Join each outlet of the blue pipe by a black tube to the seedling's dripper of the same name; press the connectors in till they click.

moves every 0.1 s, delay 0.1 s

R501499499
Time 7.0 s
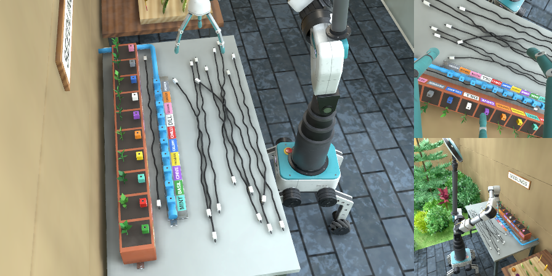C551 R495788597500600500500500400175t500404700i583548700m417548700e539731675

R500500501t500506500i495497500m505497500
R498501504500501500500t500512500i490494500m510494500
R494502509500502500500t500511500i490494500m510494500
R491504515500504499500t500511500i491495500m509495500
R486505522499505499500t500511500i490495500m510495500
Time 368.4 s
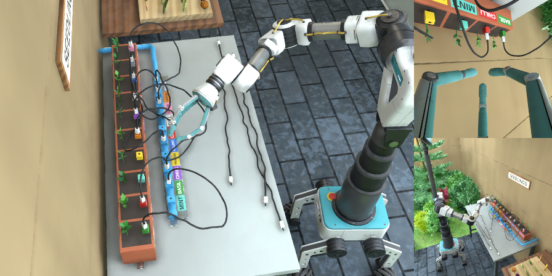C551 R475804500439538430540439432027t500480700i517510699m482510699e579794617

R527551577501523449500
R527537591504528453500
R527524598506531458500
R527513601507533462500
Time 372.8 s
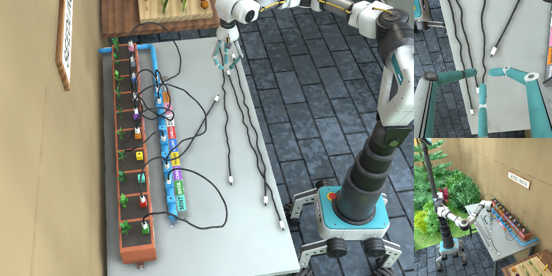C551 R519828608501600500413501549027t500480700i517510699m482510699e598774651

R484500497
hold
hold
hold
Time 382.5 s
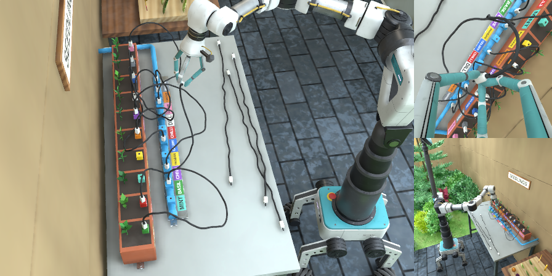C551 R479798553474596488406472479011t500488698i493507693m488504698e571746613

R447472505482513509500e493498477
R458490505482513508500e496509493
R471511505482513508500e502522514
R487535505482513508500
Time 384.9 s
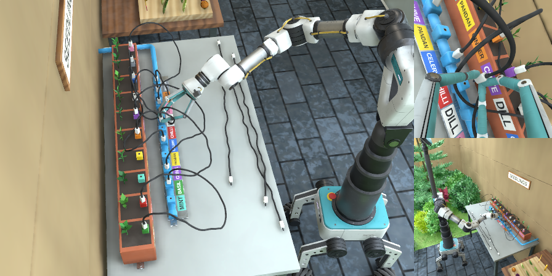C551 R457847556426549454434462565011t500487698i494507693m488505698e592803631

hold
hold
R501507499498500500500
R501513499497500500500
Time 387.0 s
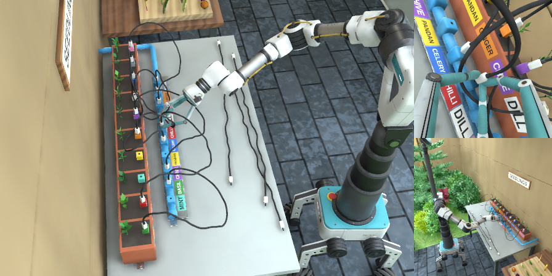C551 R457855555426547452434464566010t500488698i494508693m489506698e592807629

hold
hold
R501510499500500502500t500545476i465468470m554470462
R502513499500500504500t500548473i462466466m557468458
R502515499t500548473i461466466m558467457
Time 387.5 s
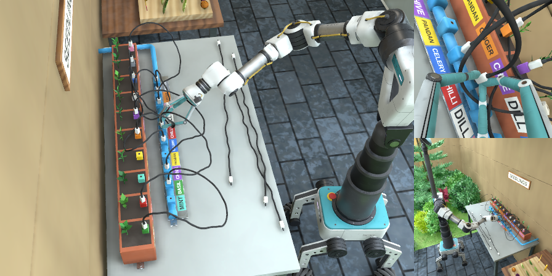C551 R457856555426546452434464566010t500489698i494508693m489506698e592807629

R502517500i462465465
R501518500
R501520500
hold
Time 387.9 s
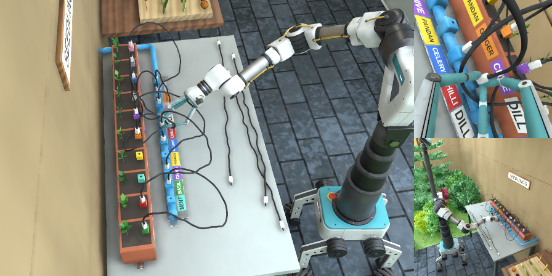C551 R457856555424542451436461566010t500490696i493510693m489507698e594811628

hold
hold
hold
hold
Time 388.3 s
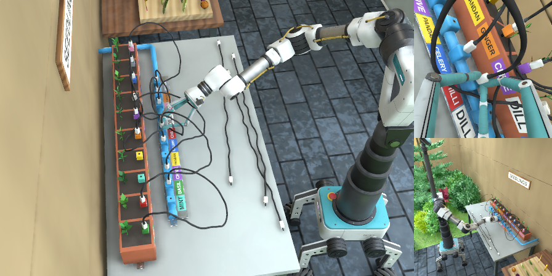C551 R457857555424542451436461566010t500490696i493510693m490507698e594811627

R500507500t500544476i464465468m555467460
R500499499t500541479i467468472m551470465
R500496499t500538482i470469476m548471469
R500495499t500536483i473471478m546473471
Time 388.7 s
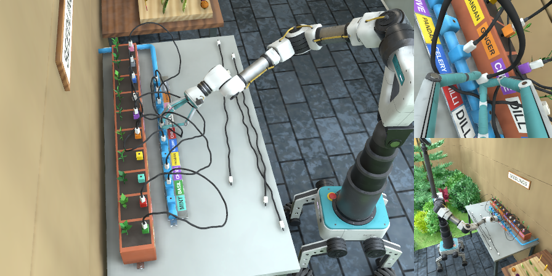C551 R457857555424543451436461566010t500490696i493510693m489507698e594811628

R501495499t500535483i475472479m545474472
R501496499500500501500t500535484i476473481m544475474
Rt500534484i477474481m544476474
Rt500534485i478474482m543477475
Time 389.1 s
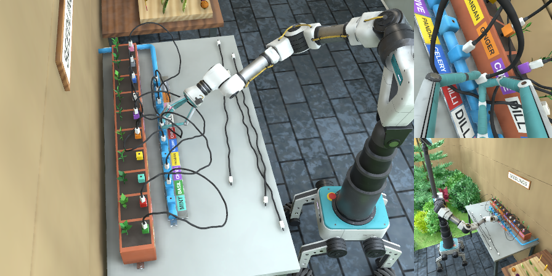C551 R457857555424544452435462566011t500489697i492508693m488505698e594810628

Ri478475483
Rt500533485i478477483m542478476
Rt500523490i488483490m532484484
Rt500504498i509495501m510496496
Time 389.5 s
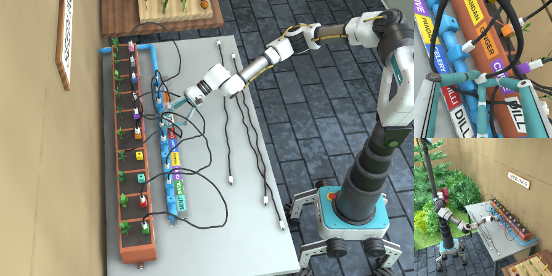C551 R457857555424544452436462566011t500489698i492508693m488505698e594811629

Rt500490502i525504506m494506501
Rt500489502i526505507m491508502
Rt500490502i523507506m489508502
Rt500496500i511501502m492505501
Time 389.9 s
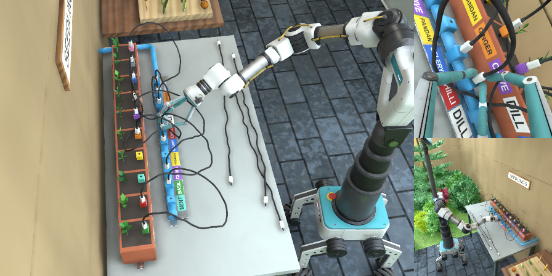C551 R457855555424543452436461566025t500479699i512511698m484509699e594810629

Rt500501500i503499500
R501501500499501499500i499498500
R501500500494504496500t500501500m498501500
R502500501488507492500m498500500
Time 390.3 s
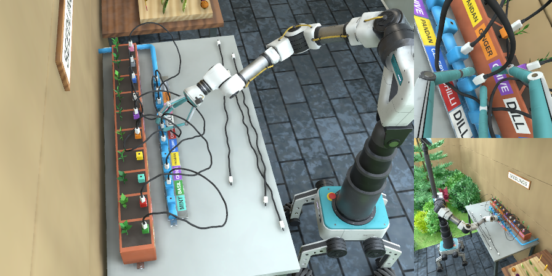C551 R457856555424543452436461566037t500476700i522512700m478514700e594810628

R502500501484509490500
R503500501483509489500m496498501
R505499501488507492500m495497501
R507497503m494498501
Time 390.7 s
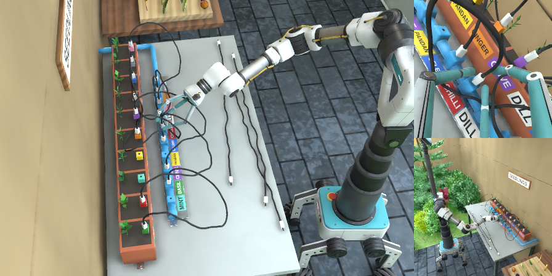C551 R457855556424543452439480577034t500476700i521512700m482514699e595812628

R512491506m496498500
R518485509t500503500i496498500m502498500
R523481513500500499500t500505499i493496498m507498498
R528479516501500497500t500516495i480489493m521490493
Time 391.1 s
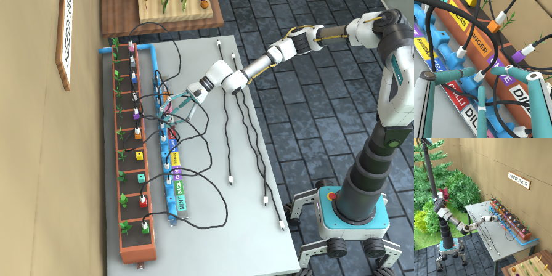C551 R459854557424544452441486580036t500477700i521512700m476511700e599814631

R532477519503500495500t500501500i498499500m502500500e516478535
R536474521505500493500t500495502i507504503
R538471522506500491500i510506503m490506504
R540468522507500489500m494504502
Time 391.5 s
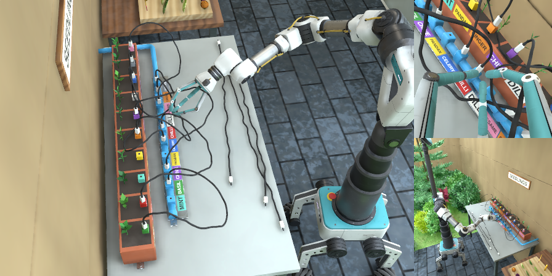C551 R470845564426549454441487580020t500482699i513508699m486508698e604808642

R539462523507500488500
R538457522508500487500
R535456520508500487500
R533457520508500488500
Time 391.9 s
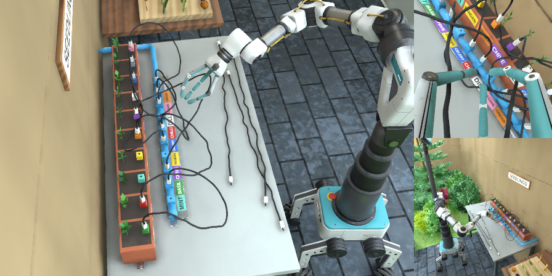C551 R483834572434563458439488578027t500480700i517510699m483511700e608795653

R530463520506501490500m493502501
R527469521504502493500m490503501e507475513
R521477518m493502500
Rm501499499
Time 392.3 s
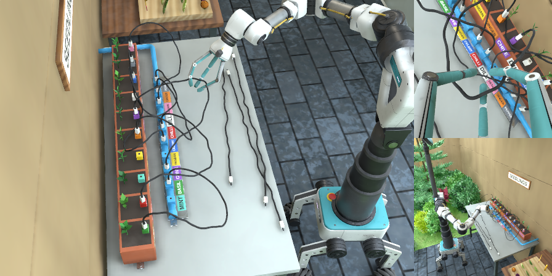C551 R493822578444574464437490577029t500480700i517510699m480512701e608784657

Rm503498499
R499499495501500500500
Rm502499500
hold
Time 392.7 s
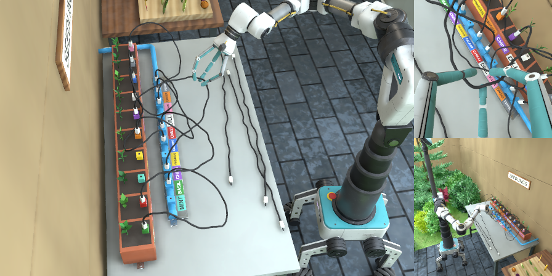C551 R494821580444575464437491577028t500480700i517510699m482510700e609782658

R500500498
hold
hold
hold
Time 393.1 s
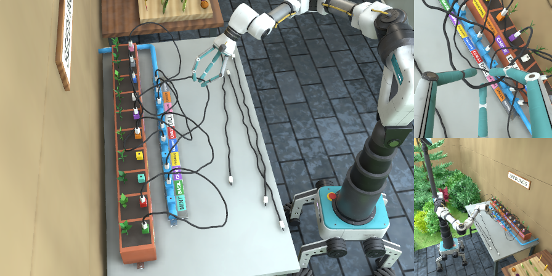C551 R494821579444575465437490577027t500480700i517510699m482510700e608782658

hold
hold
hold
hold
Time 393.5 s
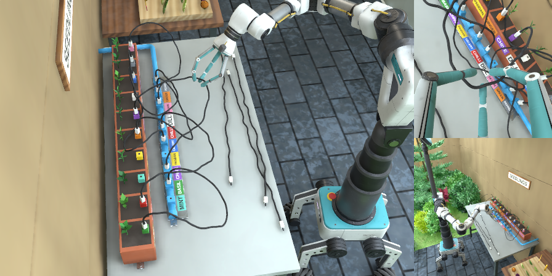C551 R494821579444575465437490577027t500480700i517510699m482510700e608782658

hold
hold
R502498500501500498500
R504496501503500495500
